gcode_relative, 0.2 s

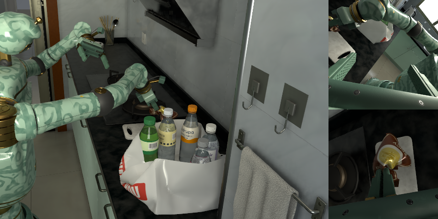R 671 152 121, 50 23 -83, 4 -97 -24, 3. L 434 279 301, 14 -88 -45, -84 -34 43, 110. Camera 226 -1153 729, 32 85 -41, 94 -33 5

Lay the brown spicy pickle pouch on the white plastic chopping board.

T1 G91 G1 X-20.3 Y4.2 Z-27.0 A-2.8 B3.5 C0.2 S0.0
